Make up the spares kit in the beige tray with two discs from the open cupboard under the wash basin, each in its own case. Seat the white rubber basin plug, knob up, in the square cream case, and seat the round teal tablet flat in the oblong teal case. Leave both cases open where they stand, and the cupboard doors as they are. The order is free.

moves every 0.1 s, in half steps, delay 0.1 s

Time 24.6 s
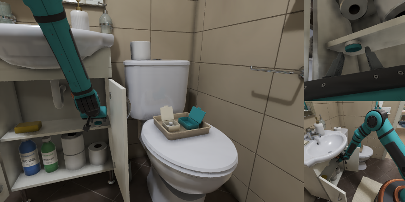C516 R430588453490567573401500487052

hold
R499498497
R499498497500500500479
hold
hold
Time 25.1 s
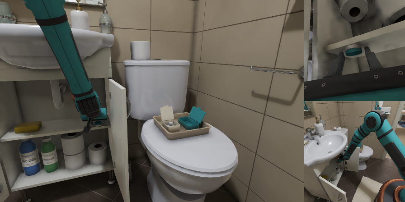C516 R430589453490568573401500486039

hold
R501496498
R502486494502500501500
R503478488503500502500
R504470483506500502500
R505468482
hold
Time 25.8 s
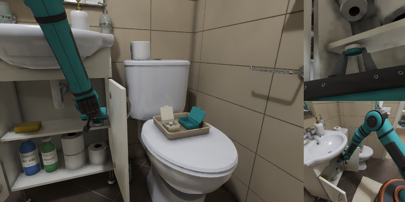C516 R430587451490567574401500486035

R501484491
hold
hold
hold
hold
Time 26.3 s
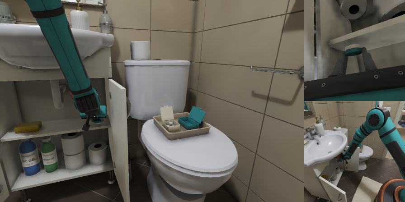C516 R430585450490566574401500486035

R504490483502502501500
R510482463500504500500
R519468434500508500500
R524452411498512499500
R529440390496520500500
R530426381496526500500
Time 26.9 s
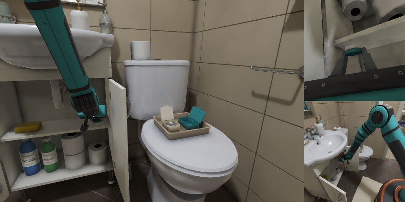C516 R432581442492566575401500489035

R532416378496532500500
R533410379496534500500
R537404381497536501500
R537400384498536499500
R540394390500536500500
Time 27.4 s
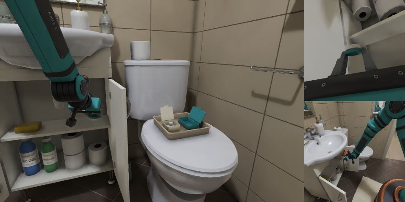C516 R438566420506567574400500508035

R541388396503536499500
R545384401504536498500
R551380407506536499500
R557376415507536497500
R563376424504536498500
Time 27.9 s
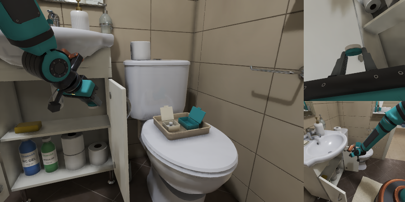C516 R446545400523566571405500531035

R571380439501536498500
R578386453497536501500
R584400473495536504500
R591412495491534506500
R599428512488534507500
